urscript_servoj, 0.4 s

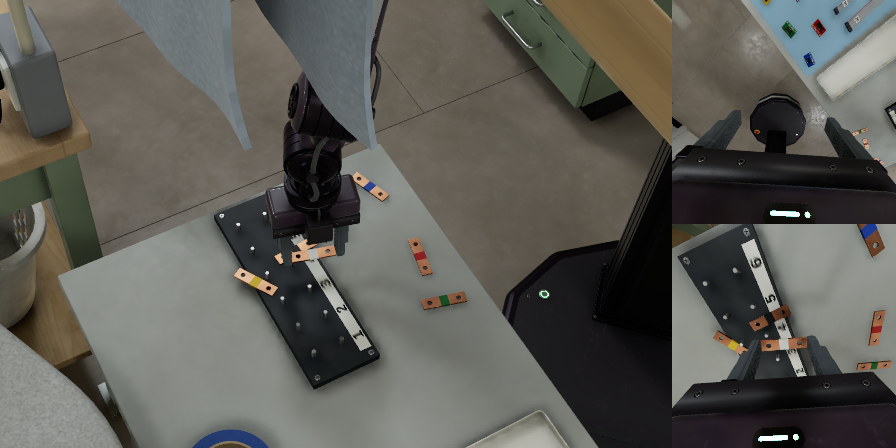R joints -20 115 -25 102 -39 15 78, 336 -531 53, 1 2 -100, -50 87 1, 60. L joints 122 3 -109 74 -84 35 158, 512 -16 308, 0 0 -100, 0 -100 0, 110. Torso joints 738. Camera 1119 -309 1278, -56 -14 -82, -28 96 3
servoj([-0.3470, 1.9986, -0.4420, 1.7783, -0.6862, 0.2607, 1.3554]) # right
rq_move(117) # right
servoj([2.1322, 0.0456, -1.8950, 1.2857, -1.4616, 0.6166, 2.7522]) # left
rq_move(0) # left
set_torso([0.738])

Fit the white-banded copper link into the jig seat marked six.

servoj([-0.3365, 2.0198, -0.6171, 1.6157, -0.5649, 0.3923, 1.0255]) # right
rq_move(140) # right
servoj([2.1333, 0.0447, -1.8952, 1.2839, -1.4627, 0.6177, 2.7507]) # left
